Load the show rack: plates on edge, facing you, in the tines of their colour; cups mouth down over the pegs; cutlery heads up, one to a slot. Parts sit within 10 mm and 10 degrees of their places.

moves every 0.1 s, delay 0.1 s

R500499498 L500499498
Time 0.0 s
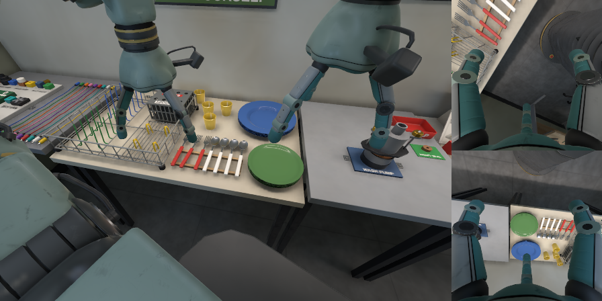C545 R538544314500600500417500556142t500418647i571541647m429541647e590504271 L468561336500600500583500444142t500582647i571459647m429459647e401503315 E535545

E490500
E464501
E431502
E403503
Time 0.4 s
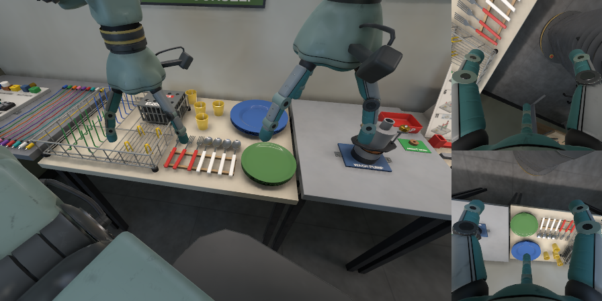C545 R532544317500600500413500550142t500418647i571541647m429541647e587504278 L460561332500600500587500450142t500582647i571459647m429459647e395503306 E530545

L501498499 E391503
E400503
E428502
hold
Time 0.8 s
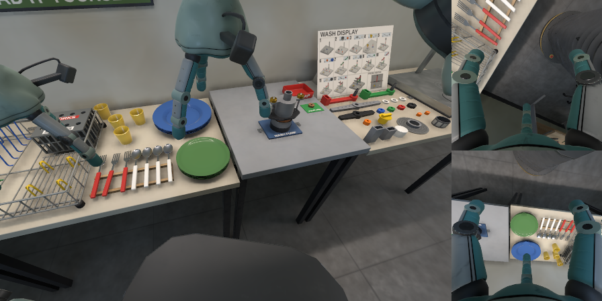C546 R497544322500600500401500513142t500418647i571541647m429541647e563504307 L425561309500600500599500487142t500582647i571459647m429459647e374503260 E508546

hold
hold
hold
hold
hold
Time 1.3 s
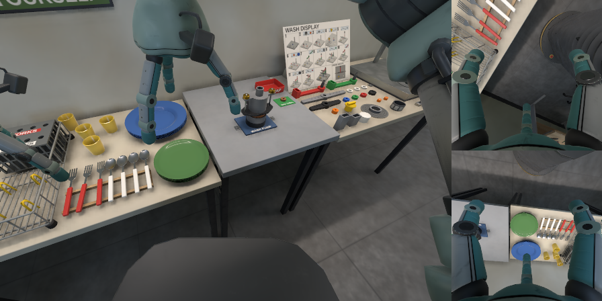C546 R485544320500600500400500499142t500418647i571541647m429541647e553504314 L415561298500600500600500501142t500582647i571459647m429459647e372503243 E500546

hold
B501502501
B504508505
L500499499 B508517510
B512526516
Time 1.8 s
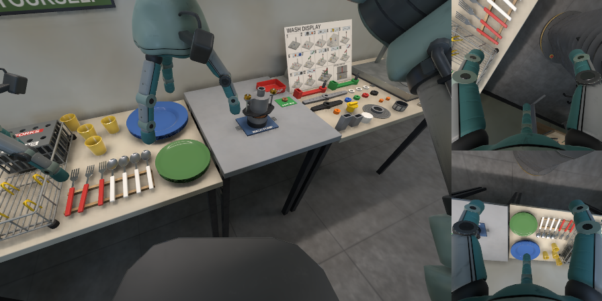C546 R485543320499600500400499499142t500418647i571541647m429541647e552504314 L415560298500600500600500501142t500582647i571459647m429459647e371503243 E500546

B516534520
B520542524
B522548528
B524553532
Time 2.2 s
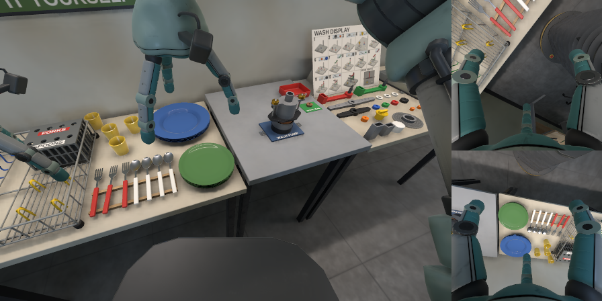C546 R485544321500600499400500499142t500418647i571541647m429541647e555504313 L415561298500600500600500501142t500582647i571459647m429459647e374503243 E500546

B526557534
B527560535
B528562536
B528563537
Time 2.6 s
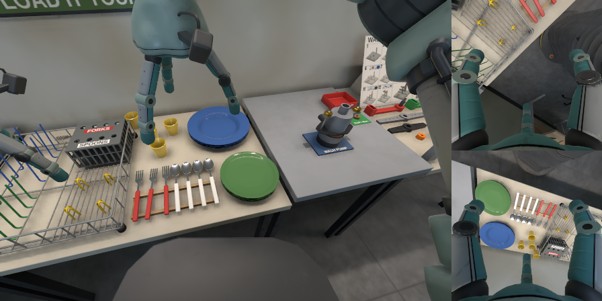C546 R485544320500600499400500499142t500418647i571541647m429541647e556504312 L415561298500600500600500501142t500582647i571459647m429459647e375503242 E500546

B528562537
B527560536
B526557534
B524552531
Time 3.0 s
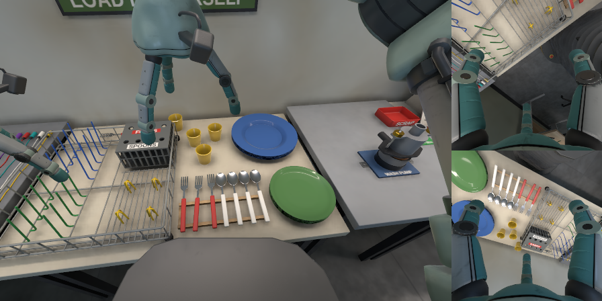C546 R485544320500600499400500499142t500418647i571541647m429541647e557504312 L415561298500600500600500501142t500582647i571459647m429459647e376503242 E500546

B521547527
B518540524
B515533520
B512525515
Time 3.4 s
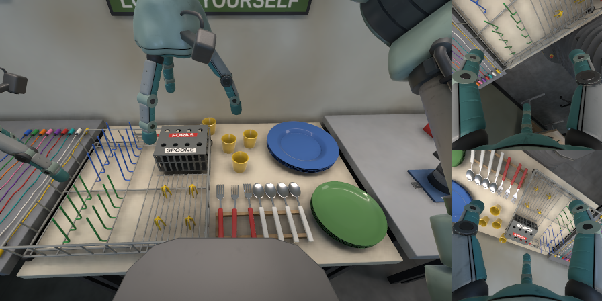C546 R486544320500600499400500499142t500418647i571541647m429541647e554504314 L416561297500600500600500501142t500582647i571459647m429459647e373503242 E500546

B508517510
B504508505
hold
hold
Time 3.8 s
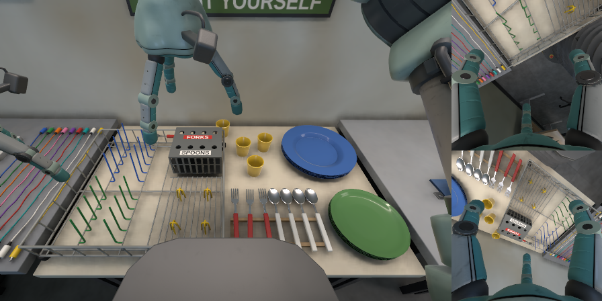C546 R486544320500600499400500499142t500418647i571541647m429541647e555504314 L416561297500600500600500501142t500582647i571459647m429459647e373503242 E500546

hold
hold
hold
hold
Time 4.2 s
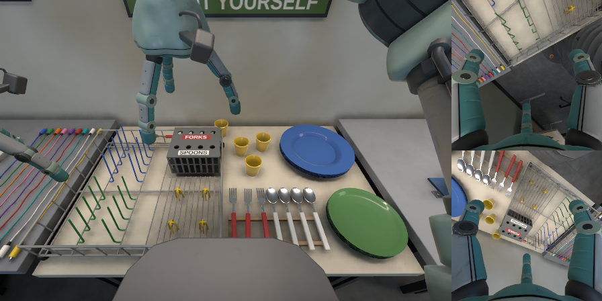C546 R485544320500600500400500499142t500418647i571541647m429541647e552504315 L415561298500600500600500501142t500582647i571459647m429459647e371503243 E500546

hold
hold
hold
hold
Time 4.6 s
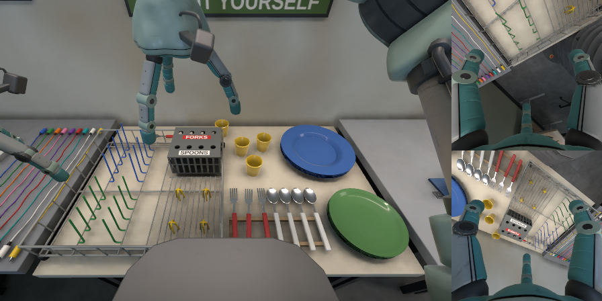C546 R485544320500600500400500499142t500418647i571541647m429541647e552504314 L415561298500600500600500501142t500582647i571459647m429459647e372503242 E500546

hold
R510506509500490500500t500502500i499499500m501499500 Lt500498500i498501500m502501500
R521515519500480500500t500510500i492495500m508495500 Lt500490500i491505500m509505500
R532533529500470499500t500512500i490494500m510494500 Lt500488500i490506500m510506500
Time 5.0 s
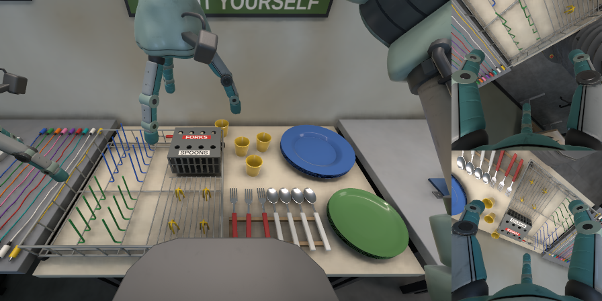C546 R486545322500600500400500494142t500420647i570540647m430540647e553504315 L415561298500600500600500501142t500580647i569460647m431460647e372503243 E500546

R538549535501463499500t500510500i491495500m509495500 Lt500490500i490506500m510506500
R539560537501459499500t500507499i491495499m509495499 Lt500493500i491505500m509505500
R539565537501457498500t500506500i491495500m509495500 Lt500494500i490506500m510506500
R539565536500456498500t500505500i490495500m509495500 Lt500495500i490506500m510506500
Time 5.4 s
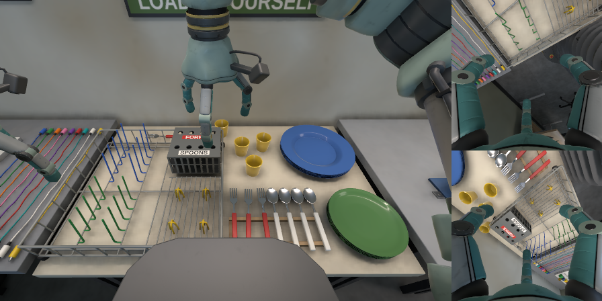C546 R497560333501600500410501456115t500434647i556532647m444532647e563512319 L415561298500600500600500501115t500567647i556468647m444468647e372503242 E500546

R539565536500455499500t500506500i496498500m504498500 Lt500494500i490506500m510506500
R539565536499455500500t500507500i496498500m504498500 Lt500493500i490506500m510506500
R540566536498455500500t500508500i496498500m504498500 Lt500492500i490505500m510506500
R540567537498456500500t500499500i496497500m504497500 Lt500491500i496502500m504502500
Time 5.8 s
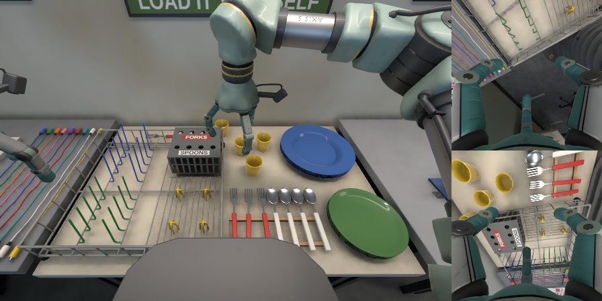C546 R509582345502600500443501418100t500442647i550529647m450529647e574524322 L415561298500600500600500501090t500558647i544475647m456475647e372503242 E500546

R540568536498457500500t500510500i481489498m519489498 Lt500491500i496502500m504502500
R537570534499460500500t500502500i499499500m501499500 Lt500491500
R532569528500465500500t500503500i499499500m502499500 Lt500500499i495503499m506503499
R522550518500476500500t500498499i508505500m492505500 Lt500490498i483510496m517510496
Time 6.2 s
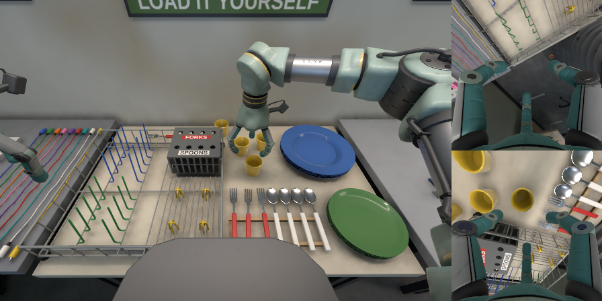C546 R521604357502600498486499401082t500447647i540523647m459523647e581536323 L415561298500600500600500501075t500547647i539477647m461478647e371503242 E500546

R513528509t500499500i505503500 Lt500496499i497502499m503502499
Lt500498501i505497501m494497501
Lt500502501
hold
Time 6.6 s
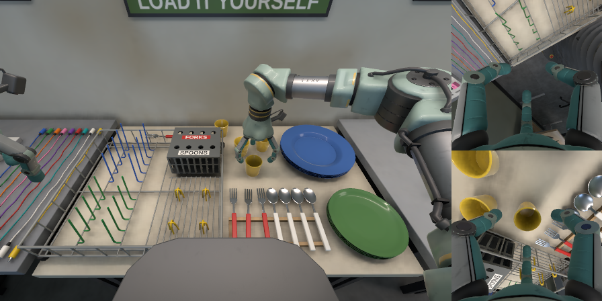C546 R525614361502600499502499400091t500446647i546527647m454527646e583543324 L415561298500600500600500501067t500544646i535480646m465480646e371503242 E500546

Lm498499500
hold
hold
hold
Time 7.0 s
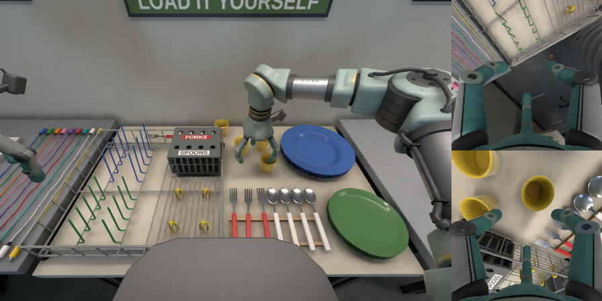C546 R526615361502600499502499400092t500446647i546527647m453527646e583544324 L415561298500600500600500501073t500545647i538478647m462478647e371503242 E500546

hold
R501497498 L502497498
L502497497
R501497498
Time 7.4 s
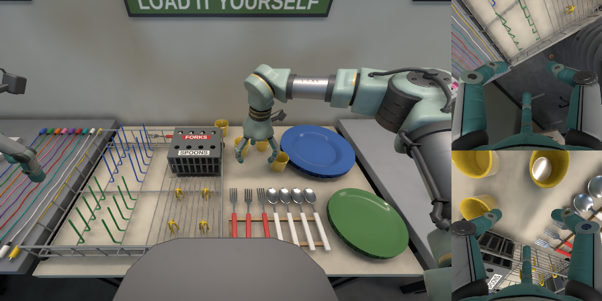C546 R525614361502600499501499400092t500446647i546527647m453527646e583544324 L415561298500600500600500501073t500545647i538478647m462478647e371503242 E500546

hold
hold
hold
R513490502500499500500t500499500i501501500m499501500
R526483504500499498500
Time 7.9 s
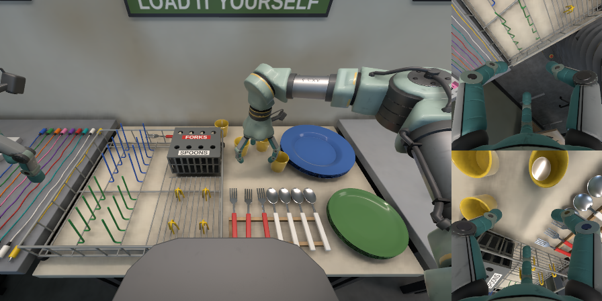C546 R526614361502600499502499400092t500446647i546527647m453527646e583543324 L415560297500600500600500501073t500545647i538478647m462478647e372503242 E500546

R542484508499501496500
R552492509499503493500
R553505509499504493500
R549514509500504494500
